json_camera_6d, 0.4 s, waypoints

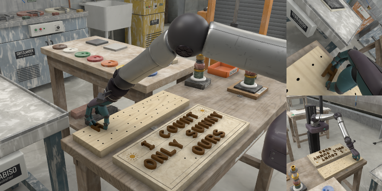R -171 110 1068, -1 90 43, -87 -22 43, 44, tips 15 15 124, 24 76 125, 6 72 125, -10 40 66, -21 39 59. Base. Camera 601, 1 -90 -43
{"arm": {"position": [-0.171, 0.110, 1.068], "rotation": [-0.485, 0.367, -0.793, -0.874, -0.216, 0.435], "gripper": 0.044, "thumb": [0.015, 0.015, 0.124], "index": [0.024, 0.076, 0.125], "middle": [0.006, 0.072, 0.125], "ring": [-0.010, 0.040, 0.066], "little": [-0.021, 0.039, 0.059]}, "base": [0.000, 0.000, 0.000]}

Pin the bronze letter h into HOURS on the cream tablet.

{"arm": {"position": [-0.169, 0.096, 1.060], "rotation": [-0.485, 0.367, -0.794, -0.874, -0.213, 0.436], "gripper": 0.027, "thumb": [0.016, 0.029, 0.123], "index": [0.023, 0.069, 0.124], "middle": [0.006, 0.067, 0.123], "ring": [-0.010, 0.040, 0.061], "little": [-0.020, 0.040, 0.055]}, "base": [0.000, 0.000, 0.000]}
